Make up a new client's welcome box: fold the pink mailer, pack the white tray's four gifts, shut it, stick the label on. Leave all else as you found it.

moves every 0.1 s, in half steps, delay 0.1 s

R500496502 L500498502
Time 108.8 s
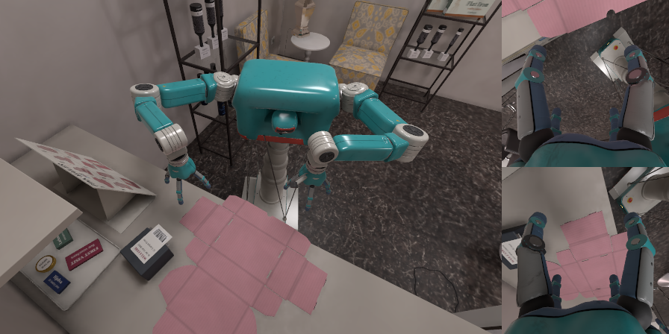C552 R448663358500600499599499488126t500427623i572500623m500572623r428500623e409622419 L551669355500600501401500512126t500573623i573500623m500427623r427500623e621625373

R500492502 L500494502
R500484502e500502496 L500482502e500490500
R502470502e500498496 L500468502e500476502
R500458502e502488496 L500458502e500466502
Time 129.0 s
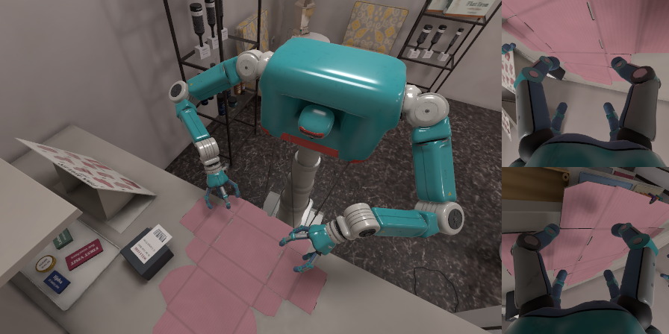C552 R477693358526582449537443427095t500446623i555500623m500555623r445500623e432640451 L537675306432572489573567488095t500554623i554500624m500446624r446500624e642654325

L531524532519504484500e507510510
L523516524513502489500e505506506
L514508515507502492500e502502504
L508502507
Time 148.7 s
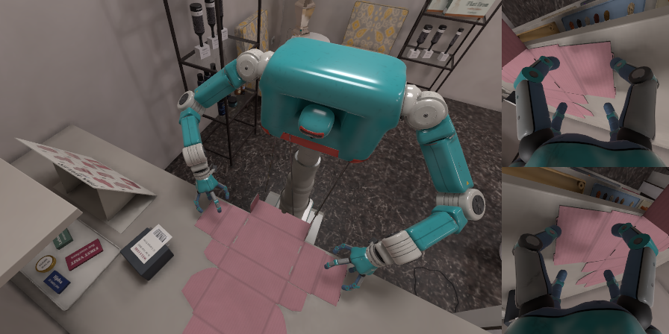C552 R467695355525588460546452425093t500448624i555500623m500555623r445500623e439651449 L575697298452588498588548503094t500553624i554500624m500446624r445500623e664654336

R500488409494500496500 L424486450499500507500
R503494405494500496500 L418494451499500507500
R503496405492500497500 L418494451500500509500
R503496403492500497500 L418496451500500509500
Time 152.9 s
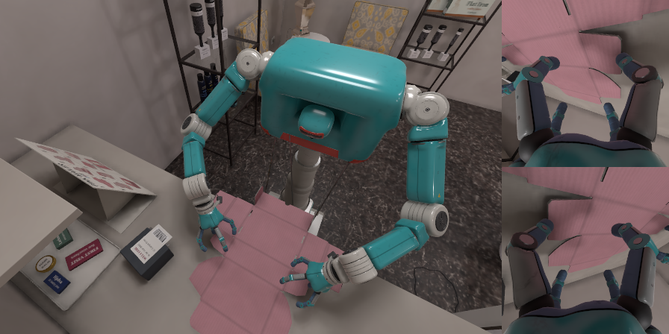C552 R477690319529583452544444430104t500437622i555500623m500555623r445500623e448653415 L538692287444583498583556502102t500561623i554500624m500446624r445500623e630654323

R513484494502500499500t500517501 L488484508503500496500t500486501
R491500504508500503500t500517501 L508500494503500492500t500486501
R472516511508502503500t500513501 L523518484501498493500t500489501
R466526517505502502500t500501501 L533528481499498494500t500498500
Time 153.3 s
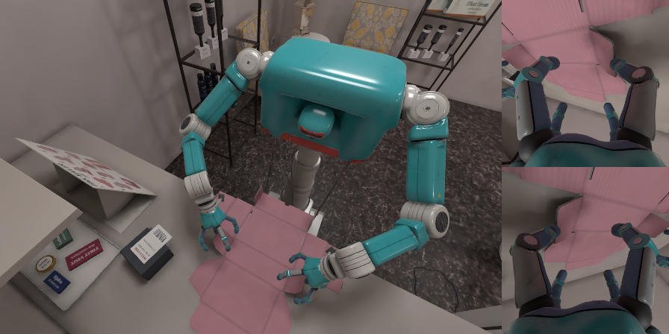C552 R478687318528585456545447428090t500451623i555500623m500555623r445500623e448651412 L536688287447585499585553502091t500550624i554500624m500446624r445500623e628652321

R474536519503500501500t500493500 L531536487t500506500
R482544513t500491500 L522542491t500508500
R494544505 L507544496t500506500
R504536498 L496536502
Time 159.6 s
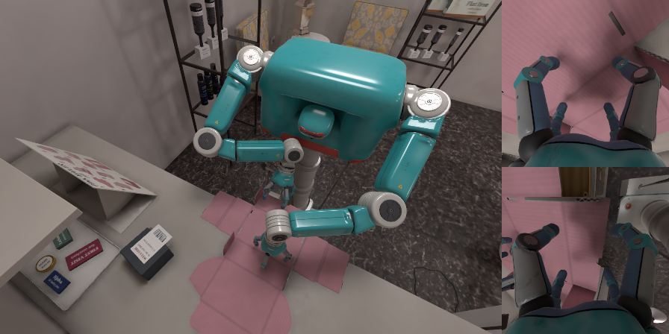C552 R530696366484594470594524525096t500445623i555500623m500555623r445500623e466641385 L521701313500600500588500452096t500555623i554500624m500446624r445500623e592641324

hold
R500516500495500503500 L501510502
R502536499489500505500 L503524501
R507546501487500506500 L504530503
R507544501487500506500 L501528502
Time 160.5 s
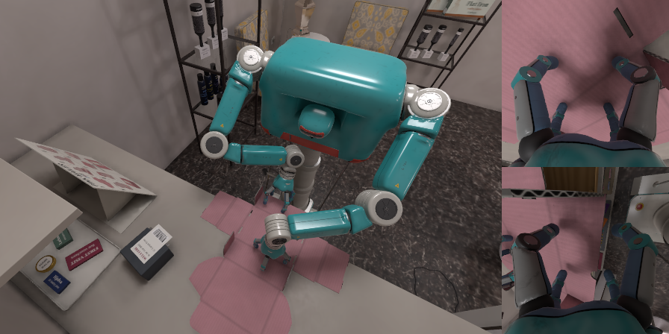C552 R531707366479590461593531522096t500445623i555500623m500555623r445500623e470646387 L521707313500600500588500452096t500555623i556500622m500446623r446500623e591643326

R487474478486500507500 Li498500501
R493460486
R490452485502500499500
R488454479507500496500i497500500
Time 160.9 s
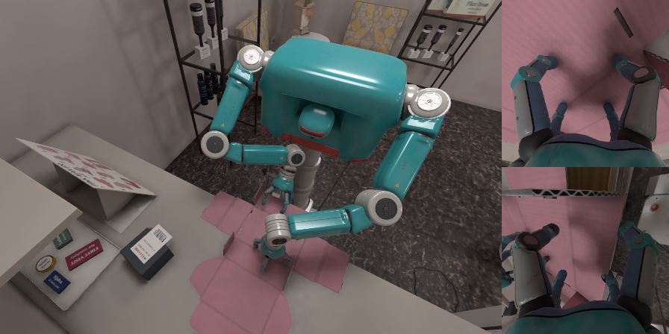C552 R529702362475585453591537519096t500445623i557500623m500555623r445500623e470644385 L521707313500600500588501452096t500555623i556500622m500446623r446500623e591643326

R481456471514500493500i495500501 Lt500498501i497500502
R481462465520500490500i493500501 L504524503
R477470458525500488500 Lm500500499
R474478452531500485500i492500501
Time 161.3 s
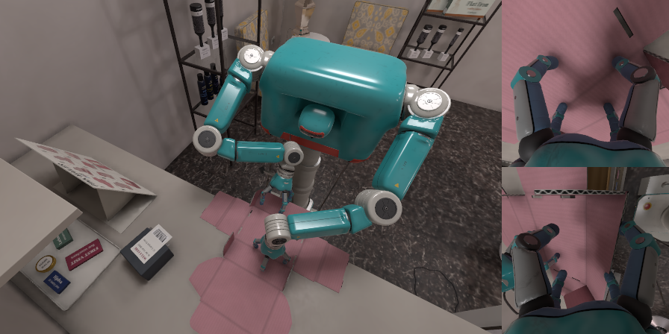C552 R526694357479590461593531522097t500445623i559500623m500556623r445500623e465638384 L521707313500600500588500452096t500555623i556500622m500446623r446500623e591642326

R474486451535500481500i492500501 Li497500502
R474496451539500479500m500497500 Lm500499500
R478512460534500479500i493500500 Li496500502m500500501
R484528472525500483500i493500500m500496500 Lt500497500
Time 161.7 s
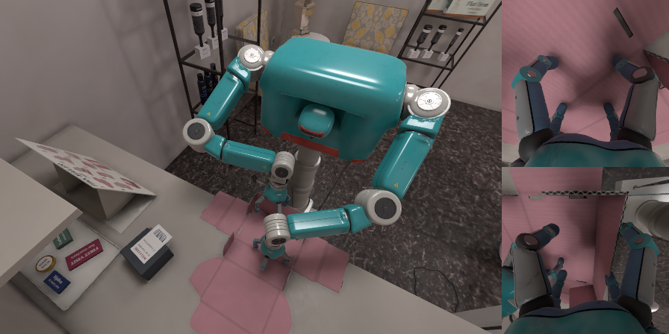C552 R522692349491599486595512527098t500445623i556500623m500557623r445500623e459632384 L521707313500600500588500452096t500555623i555500623m500446622r445500623e590642326

R490542485517500489500
R496546493510500493500i494500501m500496501
R501542502 Li496500502
R503536505
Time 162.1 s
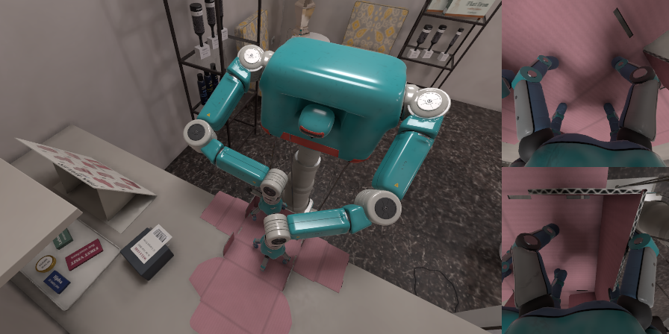C552 R520699346500600500596500528095t500445623i553500623m500554623r445500623e460635386 L521707313500600500588500452096t500555623i555500623m500445623r445500623e590642326

R501536506i496500501m500501500
R498534501i497500501
R497532499i499500501m500502500 Li496500502
R496530502m500502500
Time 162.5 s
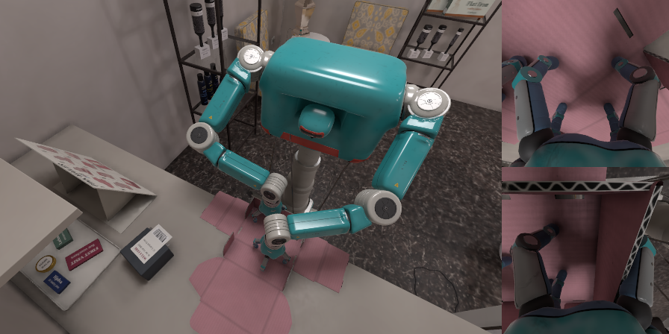C552 R521706347500600500596500528094t500445623i550500624m500553623r446500623e461639387 L521707313500600501588500452096t500555623i555500623m500445623r445500623e590642326

R496530502i501500500 Li496500502
Ri502500499r498500501
Ri503500499 Lr502500501
Rr498500502
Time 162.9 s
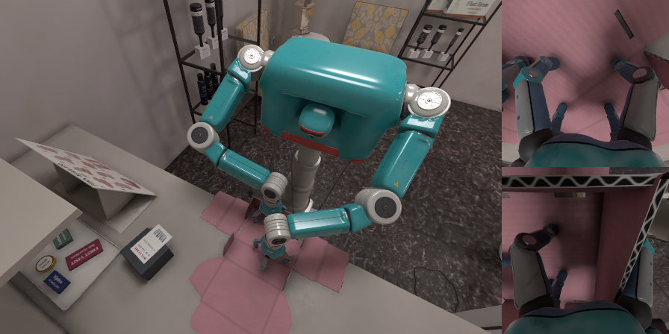C552 R521706347500600496596501528096t500445623i551500624m500555623r447500622e461639387 L521707313500600501588500452095t500554623i554500623m500446623r444500623e590642326

Ri503500500 L502522499t500499500
Rt500501501m500501499r497500502 L504502498r503500501
Ri502500500 L505476497
Rm500500499 L511442490500498504500t500501500i499500501
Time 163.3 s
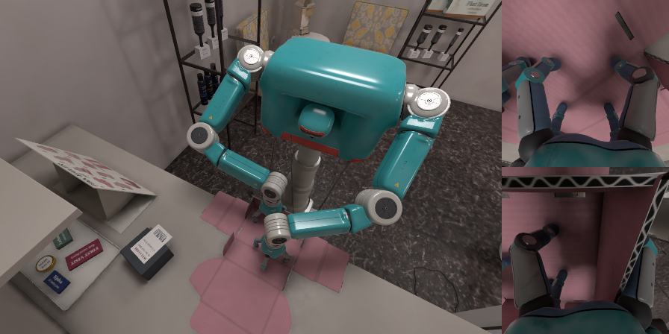C552 R521706347500600496596501528097t500445623i554500623m500555623r447500622e461639387 L521707313500600501588500452094t500553623i552500624m500446623r445500624e591643326

Rr496500502 L519418484504494509500i502500499r500500499
L541424469514486520500
Rr495500502 L562440454523478529500t500501500i503500499
Rt500502501m500500501 L568452444530470534500i502500499r499500500
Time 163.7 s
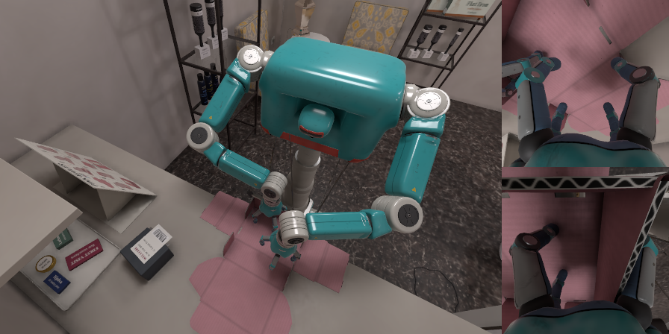C552 R521706347500600495596501528096t500445623i555500623m500555622r447500623e461639387 L527692309489599507591513460095t500554623i553500624m500446623r446500623e601641319

L558460445535466534500
Rr494500502 L534468452539466530500
Ri500500499 L516476456544464525500
Rm500499500r493500501 L505482460546462522500
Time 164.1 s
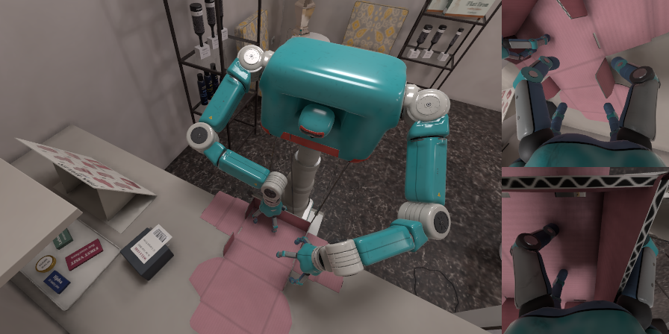C552 R521706347500600495596501528097t500445623i555500623m500555623r447500623e461639387 L537683300462589526591541490095t500554623i554500623m500446623r445500623e621644317

L498486463547464519500
Rr492500500 L491488464549464518500
L486488467548464516500
Rr491500500 L484490468547464515500
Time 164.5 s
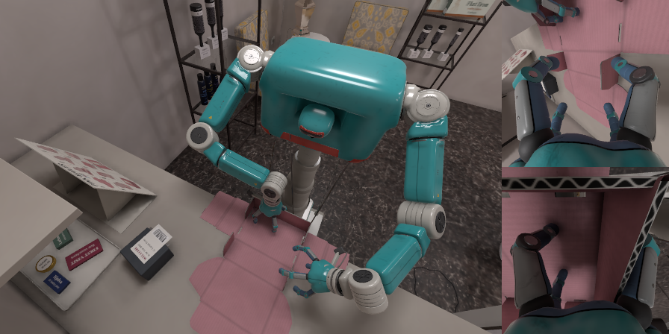C552 R521706347500600495596501528096t500445623i555500622m500555623r447500623e461639387 L536679293441570541581550531095t500554623i554500623m500446623r445500623e621647318

Rt500503500i500500501 L482492469547462515500
L482492469550462516500
Rr490500500 L481492469550464516500
L481492469547464515500
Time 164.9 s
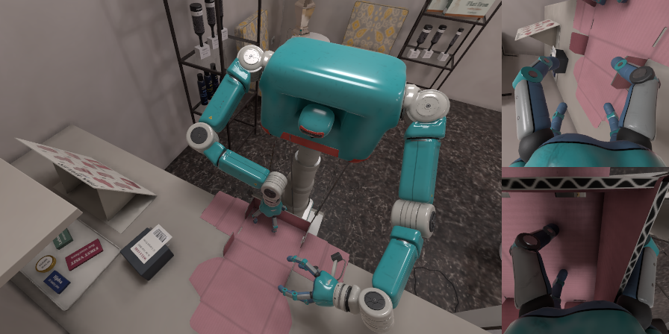C552 R521706347500600495596501528096t500445623i555500623m500555623r447500623e461639387 L532677287423547543562540568095t500554623i554500623m500446623r445500623e618649320

Ri499500500 L480494472547464515500
L480500472547464515500
Rt500503501r489500500 L477508476547464515500
L473530486537474511500
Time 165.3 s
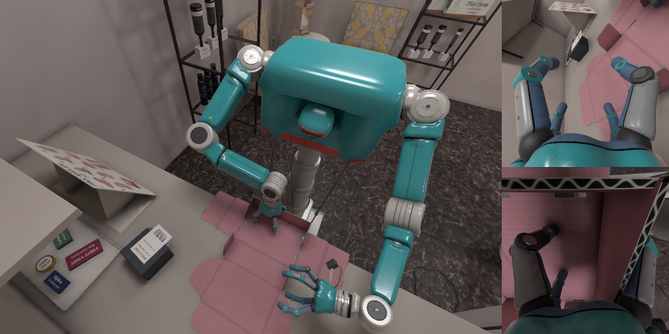C552 R521706347500600495596501528096t500445623i555500623m500555623r447500623e461639387 L527675281408524532536516592095t500554623i554500623m500446623r445500623e615652323

L474552497521484507500
Rr488500500 L475558503508492503500
L482554509
L499532521498500501500
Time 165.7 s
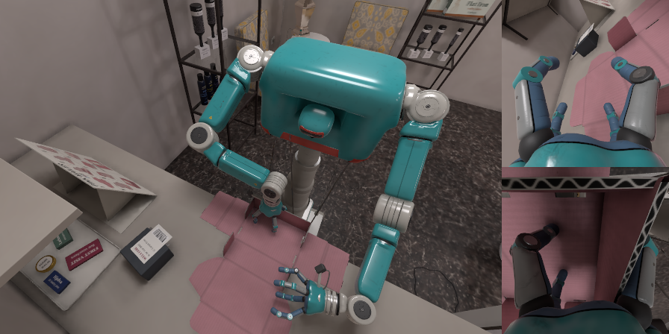C552 R521706347500600495596502528096t500445623i555500623m500555623r447500623e461639387 L523684281404515525526504597095t500554623i554500623m500446623r445500623e608654327

Rr487500500 L513510531494502501500
R496528502511500499500 L519492540480506505500
L517478539467510510500
Rr486500499 L515476539463512511500e544530525
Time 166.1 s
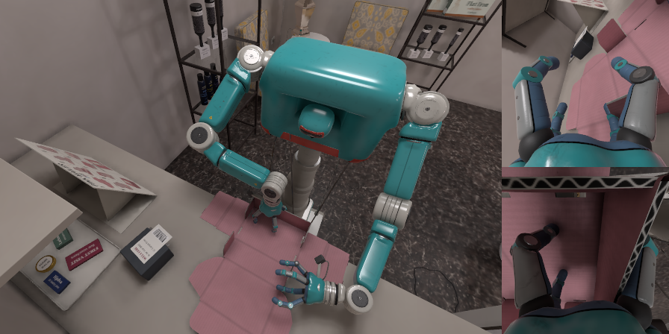C552 R521706347500600495596502528096t500445623i555500623m500555623r447500623e461639387 L525686288404515526528515595095t500554623i554500623m500446623r445500623e613661332

Rm500499500 L518478542461512512500
Rt500504500 L519480544464512513500
Rr485500499 L521484543469512513500r502500500
L523486542475514512500r503500500
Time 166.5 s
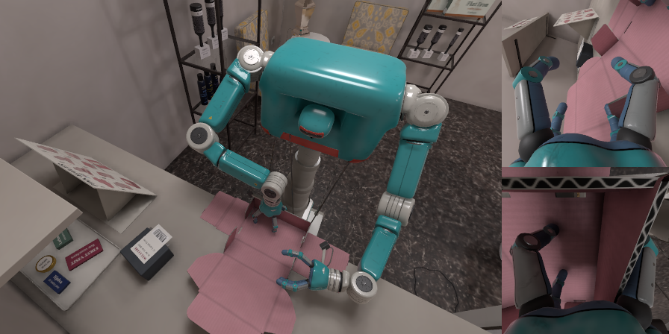C552 R521706347500600495596502528095t500445623i555500623m500554623r447500623e461639387 L528681297405514530532544584095t500554623i554500623m500446623r443500623e621667337

Rt500504501 L526486543482516513500
R496528502r484500499 L527488542490516512500r504500501
L528490540495516509500r504500501
L528494540500516504500r504500501
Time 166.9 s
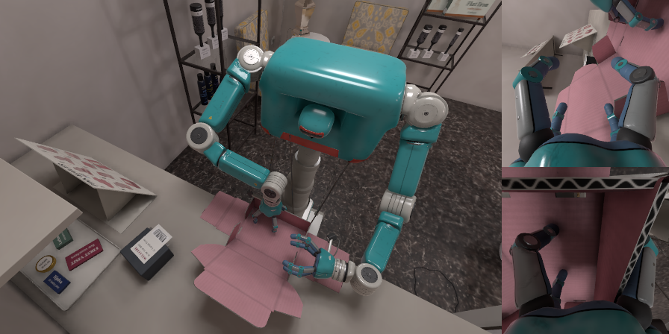C552 R521706347500600495596502528095t500445623i555500623m500554623r447500623e461639387 L533678306408509538536559573095t500554623i554500623m500446623r444500623e626670342

L528500540502514504500
Rm500500501r483500499 L527506542501512502500
L527512540496510502500
L524520540493506504500
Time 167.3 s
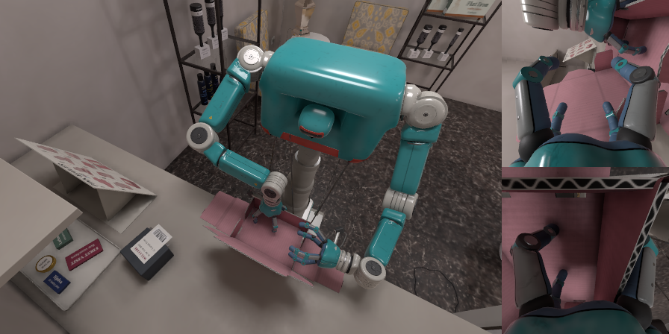C552 R521706347499600495596502529095t500445623i555500623m500554623r447500623e461639387 L539677315412507546540562568095t500554623i554500623m500446623r448500624e630672346

L522526536490504507500r498500500
Rr482500498 L514528524492502506500r497500499
Rm500500499 L508526512r495500499
Rr484500498 L503522501r494500499
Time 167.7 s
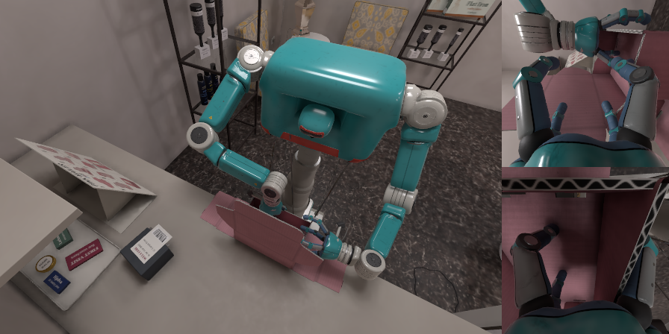C552 R521706347499600495596502528095t500445623i555500623m500554624r439500623e461639387 L543681322412506547538569562093t500552623i554500623m500446623r451500624e634675352

Rr504500500 Lr492500499
Rr511500501 L501518502503500496500t500506500r490500499
Rm500501500r514500502 Lt500507499r488500498
Rr516500502 Lr487500498
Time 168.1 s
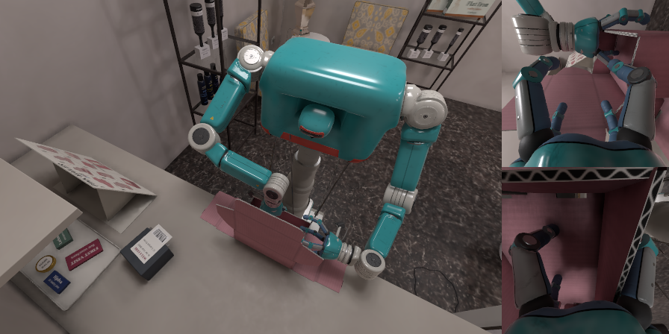C552 R521707347497600497596504528095t500446623i555500623m500554623r432500621e462639386 L543681322412507547538570561091t500550624i554500623m500446623r452500624e635675352

R495522504r518500502 Lt500508499r486500498
R495500504r519500502 Lt500509499r485500498
R495474504r519500502 Lt500509498r484500497
R495436504t500502501r516500502 Lt500510498r483500497
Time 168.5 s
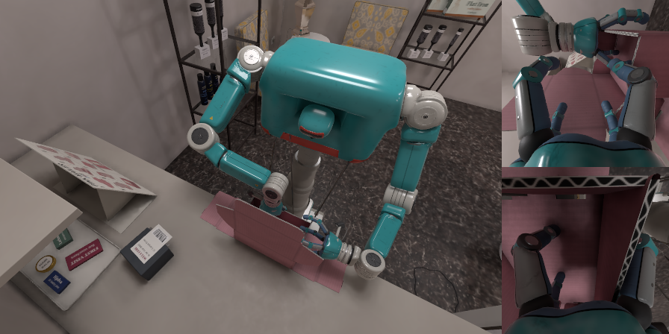C552 R521706347498600498596503528093t500448624i555500623m500555623r445500622e461639386 L543681322412506548538569561092t500551624i554500623m500446623r452500624e635675352

R495408504t500498500r501500501 Lr482500496
R489402510500510496500t500497499r494500500 Lt500510498r481500496
R479414517499526494500t500497499 Lt500510498r481500496
R463444529496552491500r495500499 Lt500511498r480500496
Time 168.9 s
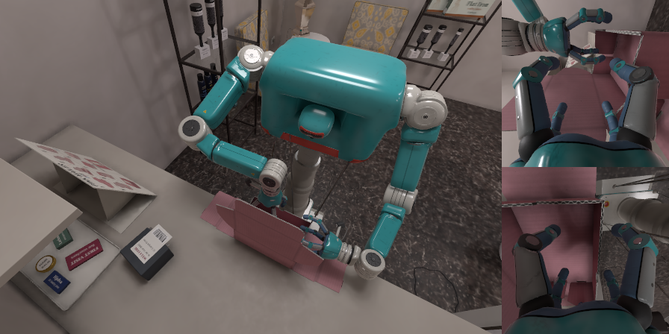C552 R519687349501600498597499523095t500447623i555500623m500555623r449500624e456631386 L543681322412506548538569561093t500552623i554500623m500446623r450500624e635675353

R450476540493574490500r497500500 Lr480500495
R446492544492584488500 Lr479500495
R444496545491586487500 Lt500511498
R447500542491586487500 Lr479500494
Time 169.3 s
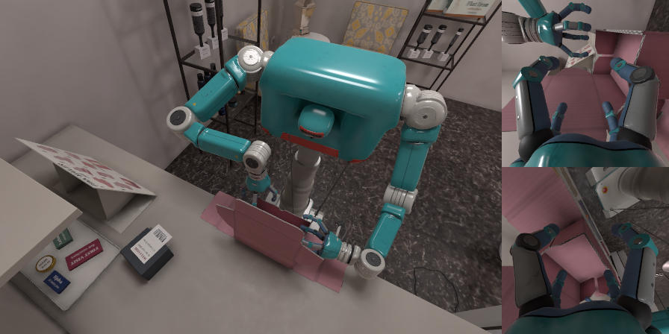C552 R508682358507599491595491470096t500445623i555500623m500555623r445500623e444632398 L543681322412507548539569561094t500553623i554500623m500446623r448500624e635675352

R449504541494588487500 Lt500511498r479500494
R452506539497588488500 Lr478500494
R453510536497588488500 Lt500511498
R455514535496588487500 Lt500511498r478500494
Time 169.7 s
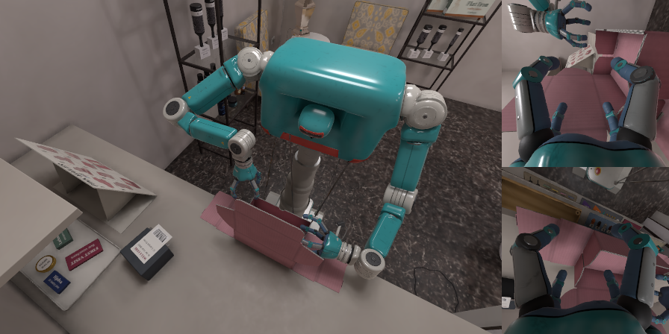C552 R497683367507598481556481420096t500445623i555500623m500555623r445500623e436637417 L543680322412506548539569561095t500554623i554500623m500446623r447500624e635675352

R459516534493586486500
R465522533488584486500 Lt500511498
R472532534480584486500 Lt500512498r478500494
R485544534469578486500 Lr477500493
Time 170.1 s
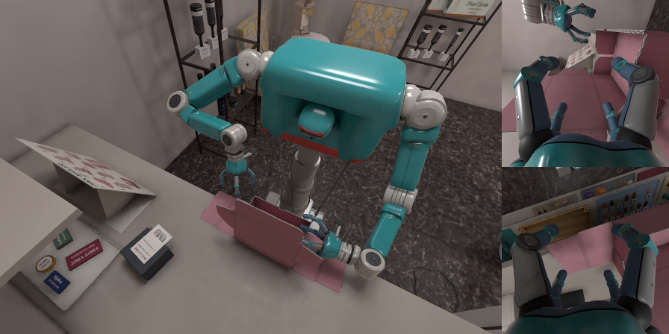C552 R489687374503596471495471404096t500445623i555500623m500555623r445500623e434642436 L543680322412506548539569561095t500554623i554500623m500446623r447500624e635675352

R494552534459576489500
R502558530454574492500
R503560530452574492500
R504564527447572492500e615560622
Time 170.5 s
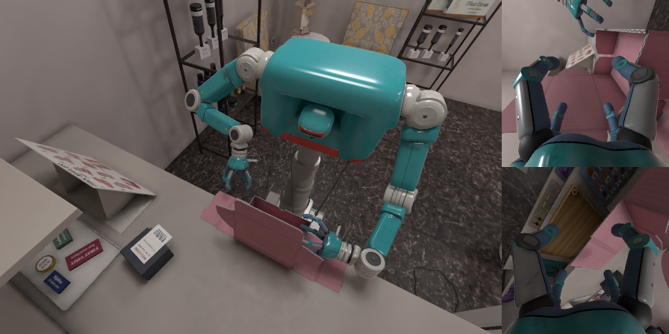C552 R487699381487583446444449435096t500445623i555500623m500555623r445500623e444654461 L543680322412506548539569561096t500556623i554500623m500446623r446500623e635675352

R503566521442566495500e626548607
R504568507442546500500e615536580
R502568495442528504500e597528548
R497564484445516507500
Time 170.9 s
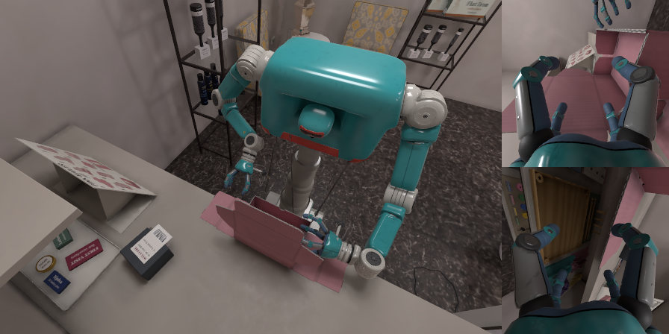C552 R487713384463557427425435488096t500445623i555500623m500555623r445500623e468665483 L543680322412506548539569561096t500556623i554500623m500446623r445500623e635675352

R491558473448510508500 Lt500510498
R486542462457506508500
R483514457473502509500
R480484463491498513500
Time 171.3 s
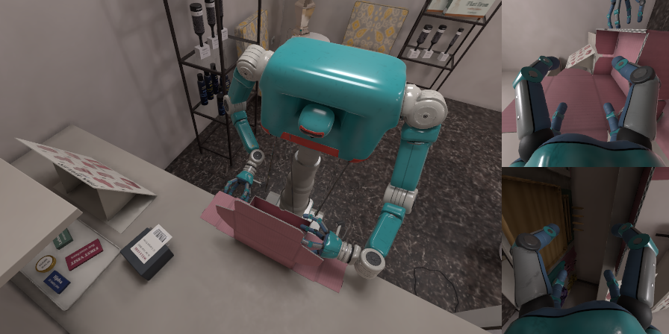C552 R484723378455527415429432516096t500445623i555500623m500555623r445500623e482671482 L543680322412506548539569561096t500556623i554500623m500446623r445500623e635675352

R482458477510490520500
R488440488527484527500e464480518 Lr478500494
R489432492538476533500i501500500e450474516
R493432486545470538500e433470499
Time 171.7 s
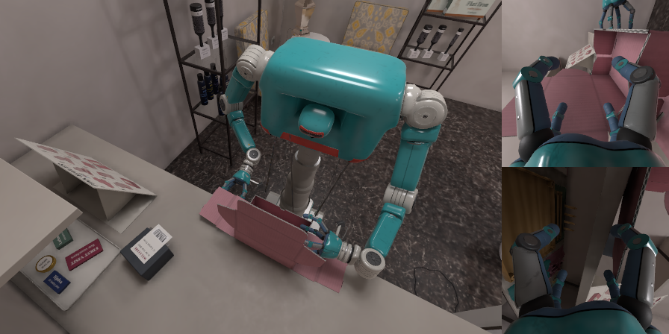C552 R482715375457527414438422507096t500445623i553500623m500555623r445500623e478671481 L543680322412506548539569561096t500556623i554500623m500446623r445500623e635675353

R497434479548464543500e416468474
R502438472549460545500i502500500e410470448 Lt500509499r480500494
R505438469550458547500e410472426
R509442464549458550500i503500500e420476405 L503526496t500508499
